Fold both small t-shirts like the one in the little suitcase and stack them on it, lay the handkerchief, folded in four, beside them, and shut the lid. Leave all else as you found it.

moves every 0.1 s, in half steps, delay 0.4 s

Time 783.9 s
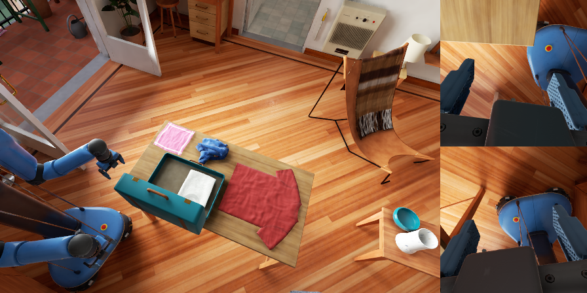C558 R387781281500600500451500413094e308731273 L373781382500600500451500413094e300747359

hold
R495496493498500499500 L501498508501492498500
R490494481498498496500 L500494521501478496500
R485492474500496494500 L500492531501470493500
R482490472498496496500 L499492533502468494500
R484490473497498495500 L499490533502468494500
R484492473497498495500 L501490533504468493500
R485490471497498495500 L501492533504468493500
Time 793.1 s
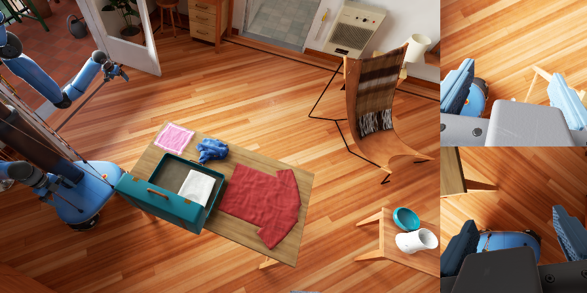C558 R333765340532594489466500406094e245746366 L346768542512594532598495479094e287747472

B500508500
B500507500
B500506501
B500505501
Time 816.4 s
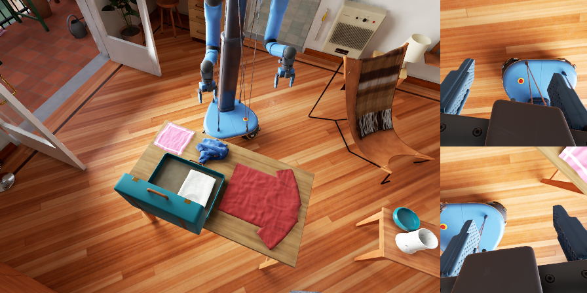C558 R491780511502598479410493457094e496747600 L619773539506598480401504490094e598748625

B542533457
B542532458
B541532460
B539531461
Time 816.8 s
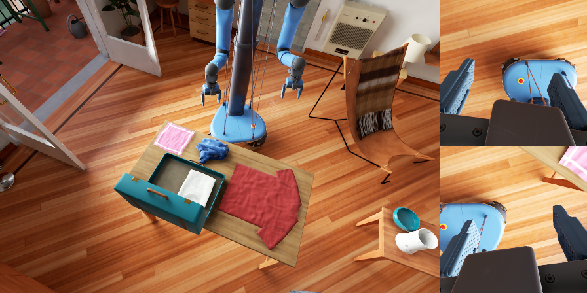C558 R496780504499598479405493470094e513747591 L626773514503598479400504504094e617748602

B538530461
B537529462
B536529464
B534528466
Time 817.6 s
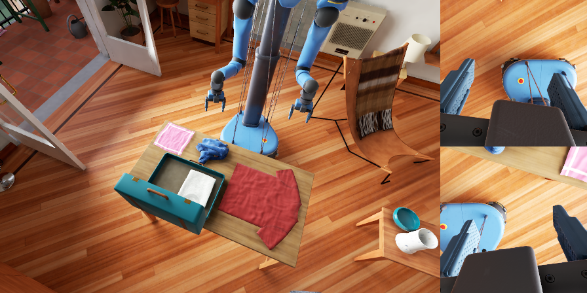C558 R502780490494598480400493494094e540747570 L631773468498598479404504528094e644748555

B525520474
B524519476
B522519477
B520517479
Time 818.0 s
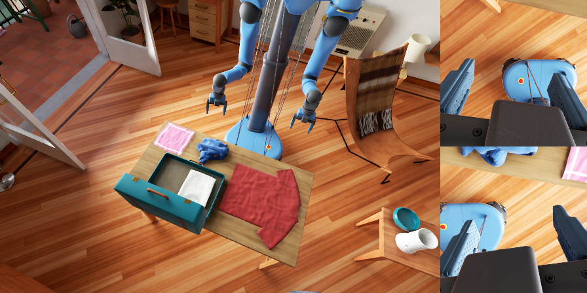C558 R503780484492598481400493504094e550747560 L629773450496598480407504537094e651748535

B518515481
B516513484
B514512486
B512510488
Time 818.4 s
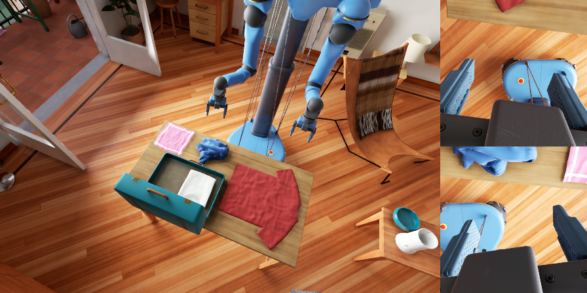C558 R504780480491598481401493511094e556747551 L627773436494598480410504544094e655748518

L499498502 B510508490
B507506492
B505504494
B503503497
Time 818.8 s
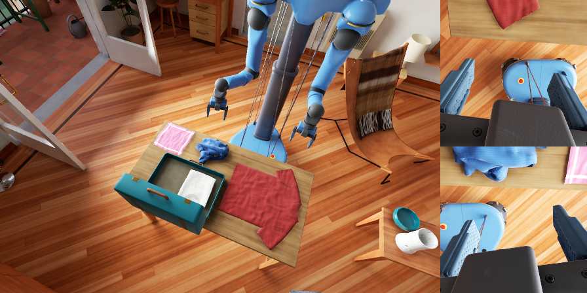C558 R504780476490598482402493516094e560747545 L625773427493598480413504548094e657748507

hold
hold
hold
B502500500
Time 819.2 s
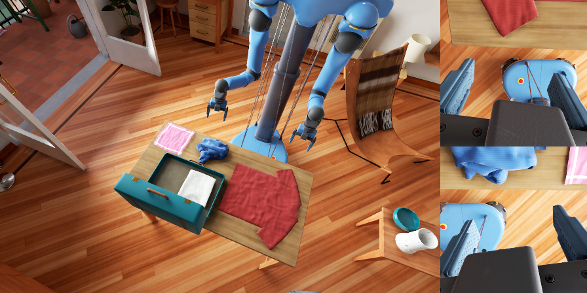C558 R504780475489598482402493518094e562747542 L624773423493598481414504550094e658748502

B506500499
B513499498
B519498498
B524498498
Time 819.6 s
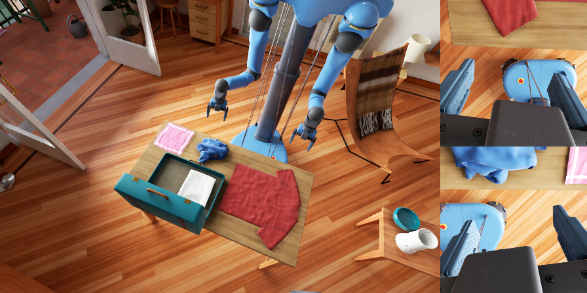C558 R504780475489598482402493518094e562747542 L624773423493598480414504550094e658748501

B528498497
B532497497
B535497497
B537497496
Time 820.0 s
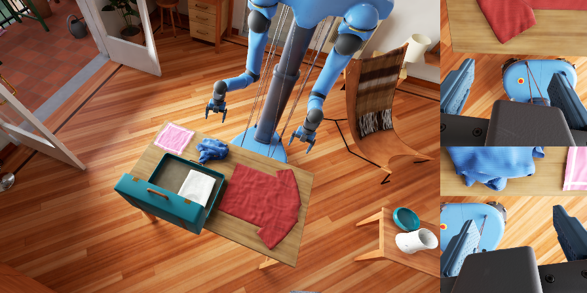C558 R502780470489598482402493519094e560747538 L621773418493598480414504551094e656748496

B538496496
B538496496
B537497496
B535497496
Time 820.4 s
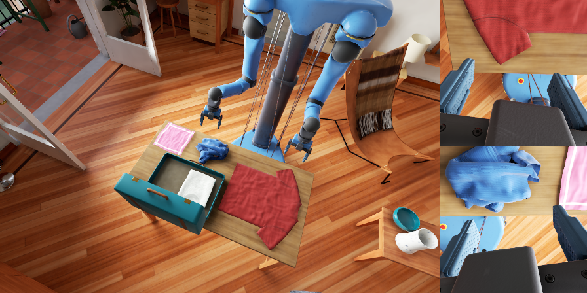C558 R495780458489598482402493520094e554747526 L613773404493598480414504552094e650748483

B533497497
B529497497
B525498497
B520498498
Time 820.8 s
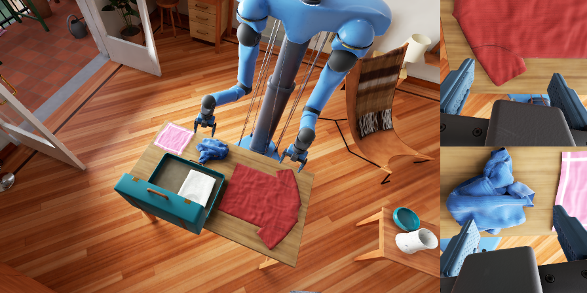C558 R486781444489598482402493521094e546747511 L604773388492598481415504553094e642748467

B514499499
B508499499
hold
hold
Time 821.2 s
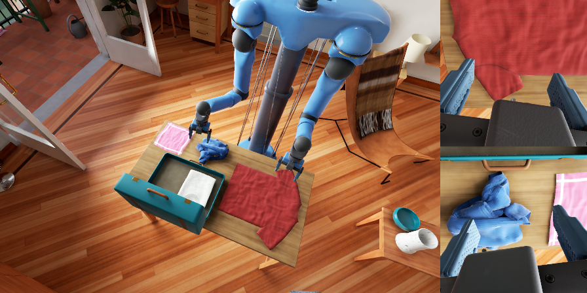C558 R480781433489598483403493522094e540747499 L597773377492598481416504553094e635748455

hold
hold
hold
hold
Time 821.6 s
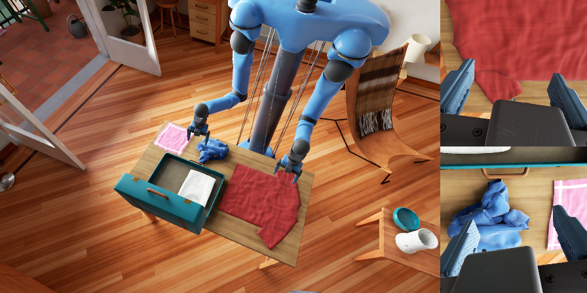C558 R478781431489598483403493522094e538747496 L595773374492598481416504554094e633748451

hold
hold
hold
R528508495502486501495 L511512515500514497496
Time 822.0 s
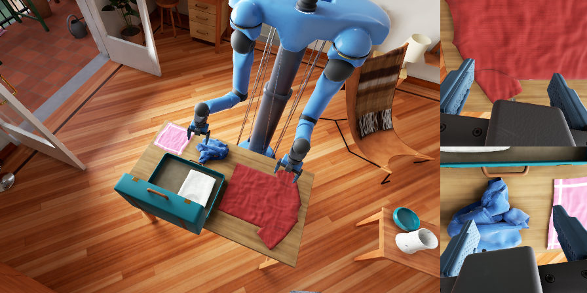C558 R478780431489598482403493522094e538747496 L596773375492598481416504554094e633748451

R554516488504472501490 L521524525501528496491
R566518487506468502500 L525530529501532496500
R564518486503468503485 L524530531502532494489
R564520486504468501500 L524528531501532493500
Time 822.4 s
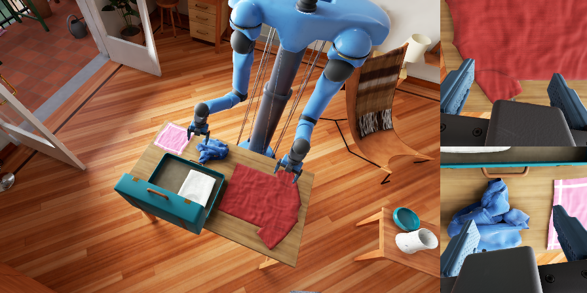C558 R479781431489598482402493521094e538747496 L596773375492598481417504555094e633748451

R563520488504468501495 L524528531500532494496
R561520486504468501500 L524530531501532496500
R563520485504468501496 L524528528502530494496
R564518486504468501500 L525528529501530493500
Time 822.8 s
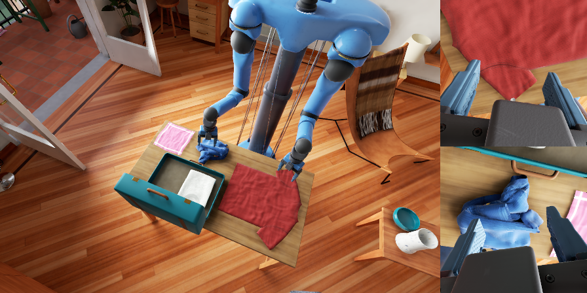C558 R493785428491598484401490496079e541746502 L601780381492598484433507574080e636747459

R563518488504468501495 L525530529501532493495
R561518486504468501500 L525530529502532494500
R561520486504468501495 L524528531501532496496
R563520485504468501500 L522528529500532494500
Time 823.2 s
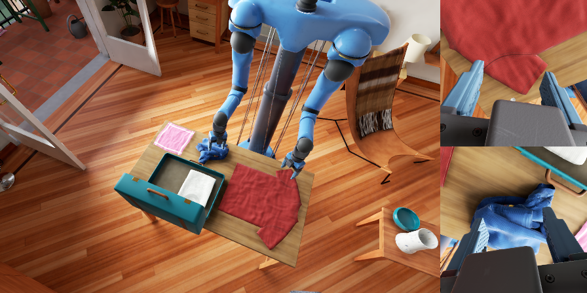C558 R507790425493599486405489471070e539746506 L607786388492599486453508588072e639745468

R564518486504468501495 L524528528501532493496
R563518488504468501500 L525528529502530494500
R561520486504468501495 L525528529501530496495
R556524487504468501500 L522532527500532494500
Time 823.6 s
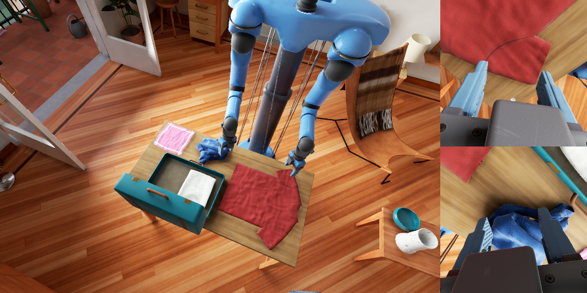C558 R521794421495599488415489448060e535746507 L612793395493599489477509597063e641743476

R550528487504470501497 L521536525501532493500
R539538491504474501500 L514540520501528496500
R529548493503476500500 L510546516501524498496
R521556497503476500500 L507550511500522497500
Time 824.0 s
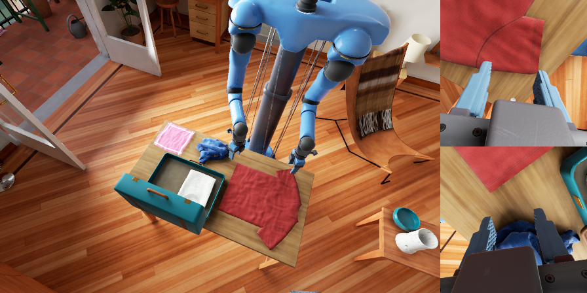C558 R535798418496599490431490428050e531747504 L618800401495599491501509600054e641740483

R515560497503478500495 L505554510500522497500
R513562498500478500500 L504554508500522497500
R511558496500480500500 L504550508501520498500
R507534498500488500500 L502530507501512498500
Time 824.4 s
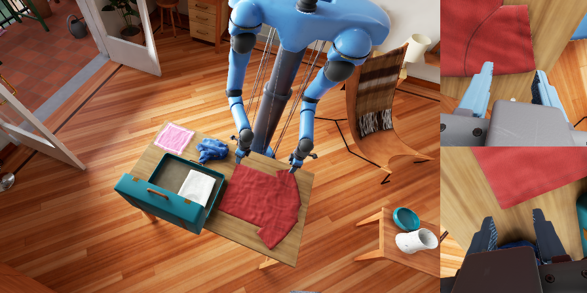C558 R543808416497600493447492415047e530747499 L621810405496600493523508597050e640739486

R503508500500496500500 L500508503500504500497
hold
hold
hold
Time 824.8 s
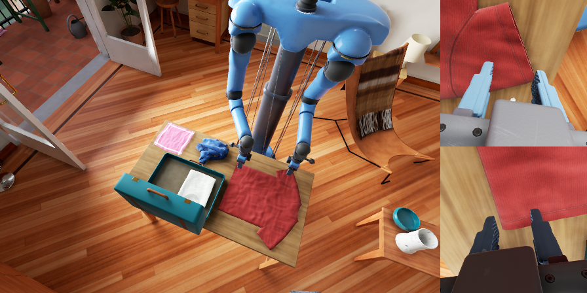C558 R546821416497600494461493408042e530747496 L622821407497600494538507592050e640739486

hold
hold
hold
R495522503 L499522507498498499500
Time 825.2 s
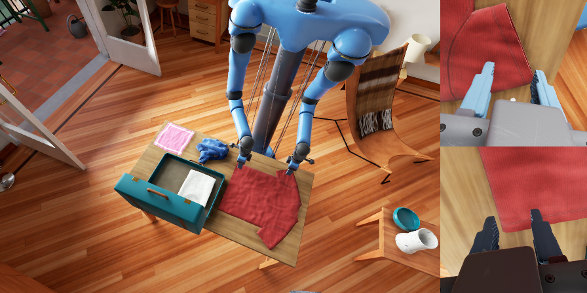C558 R546821416497600493462493408042e530747496 L622821407497600494539507592047e640739486

R491542508 L498542514
R492536506 L498536512
R497520500 L500520503
R500512500 L500514500
R500518500 L500518500
L500518500502500501500
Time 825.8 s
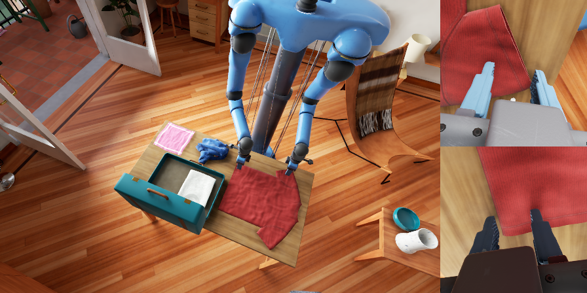C558 R545826417497600494462493408042e530748496 L621826409498600493538507592047e641739485

hold
L500518500
hold
hold
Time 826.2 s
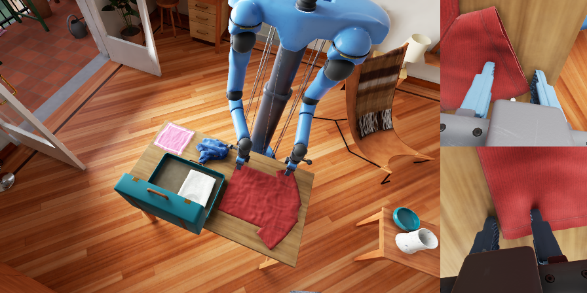C558 R545828417498600494462493408042e531747495 L621828409498600493538507592047e641739484

R500510500 L500510500
R500504500499500502495 L500504500500500503492
hold
R500502500
hold
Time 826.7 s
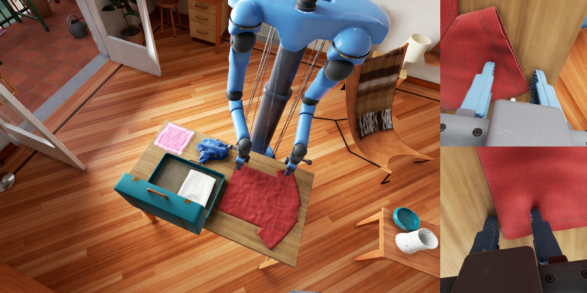C558 R545828417498600495462494408042e531748495 L621828409499600494538506592047e641740484

L500504500499500502503
hold
R500504497500500500493 L498504499500500500495
hold
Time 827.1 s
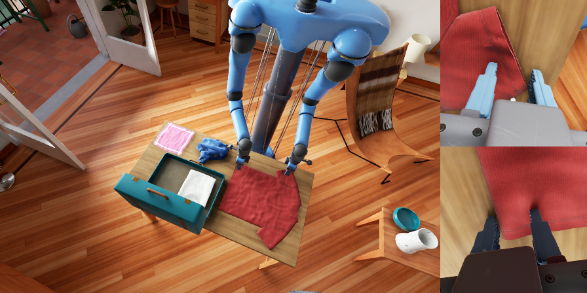C558 R545828417498600494462494408037e530748495 L621828409498600494538506592039e641740485

R498502493500500500495 L497504495500500503490
R496502492 L497504495
R498502493500500500496 L496504492500500500490
R498502493 L496504492500500500490
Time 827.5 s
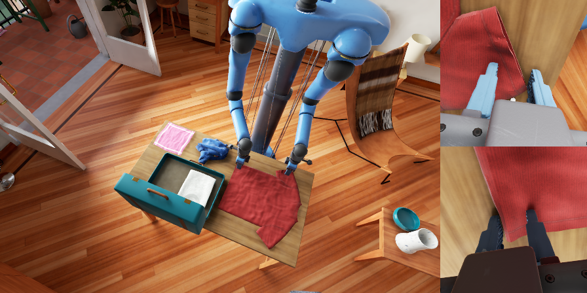C558 R545828417498600494462494408031e530748496 L621828409499600494538507592039e641740485

R498502493500500500494 L496504492499500502490
L496504492
R498502496500500500496 L496504492500500500490
R498504493 L496504492500500500490
